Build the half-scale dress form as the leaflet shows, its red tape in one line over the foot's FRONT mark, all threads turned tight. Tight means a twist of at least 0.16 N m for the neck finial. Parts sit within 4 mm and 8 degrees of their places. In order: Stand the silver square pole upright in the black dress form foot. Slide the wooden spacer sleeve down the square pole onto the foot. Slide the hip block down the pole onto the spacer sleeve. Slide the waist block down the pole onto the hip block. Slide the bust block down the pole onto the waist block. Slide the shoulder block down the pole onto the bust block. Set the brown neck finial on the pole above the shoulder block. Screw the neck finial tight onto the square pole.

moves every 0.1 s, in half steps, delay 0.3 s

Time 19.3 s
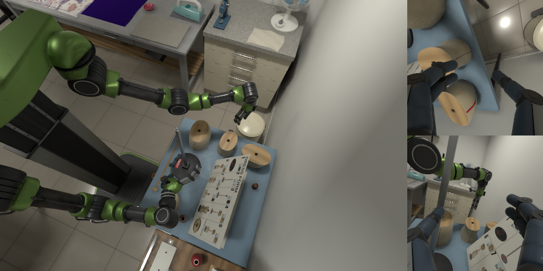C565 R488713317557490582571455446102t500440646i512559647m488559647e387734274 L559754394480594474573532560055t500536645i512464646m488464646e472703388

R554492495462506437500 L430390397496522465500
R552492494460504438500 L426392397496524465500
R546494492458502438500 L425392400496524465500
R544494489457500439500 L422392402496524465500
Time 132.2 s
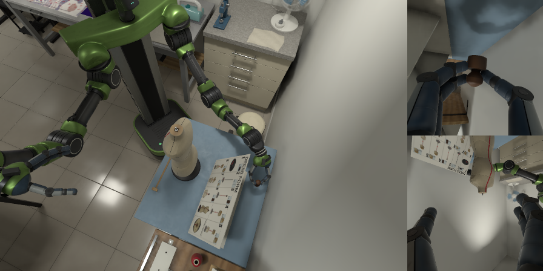C565 R403647292582547534458509590126t500427646i512572647m488571647e360695334 L575761307484554417598500481017t500517643i512482646m488483646e517743427

L455346505500512509500
L428358511504508507500
L405370515506506506500
L385384516506506503500
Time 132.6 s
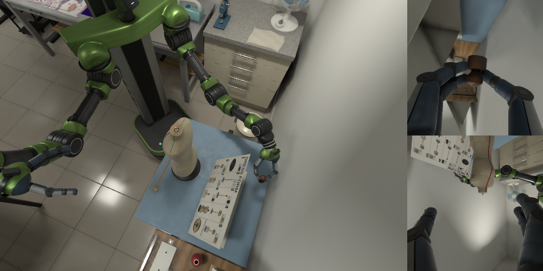C565 R403647292582547534458509590126t500427646i512572647m488571647e360695334 L574734307473549417595503470017t500517643i512482646m488483646e522733424

L376392517508510502500
L369396516507514501500t500481492i500519492m500517493
L368398515506518499500
L370398518505522497500
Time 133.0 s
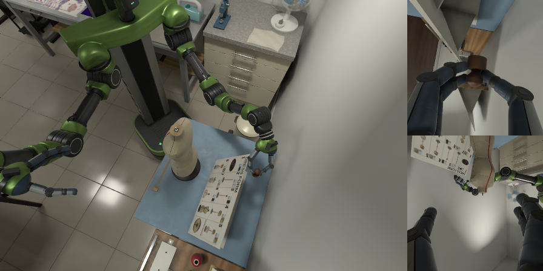C565 R403647292582547534458509590126t500427646i512572647m488571647e360695334 L559712309468550420594507467017t500517643i512482646m488483646e520728420

L372396522505528497500
L374396530504530495500
L376396536503532496500
L378396544503532496500
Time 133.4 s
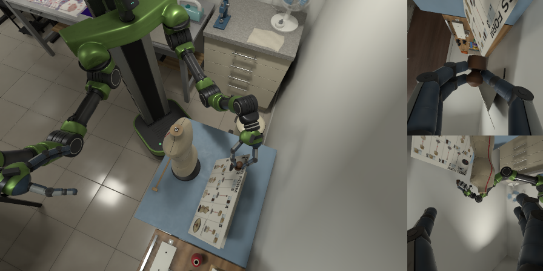C565 R403647292582547534458509590126t500427646i512572647m488571647e361695334 L537695311461553425591507459017t500517644i512482646m488483646e513724415

L382396551501532497500
L384398559501532497500
L382402564499532498500
L382414567499530498500
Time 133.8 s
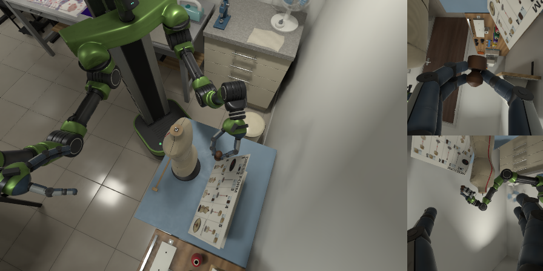C565 R403647292582547534458509590126t500427646i512572647m488571647e361695334 L516677316450556433582506444017t500517644i512482646m488483646e508715410

L381432570499530498500
L394454564502526499500
L415474553503522498500
L446488535504514500500
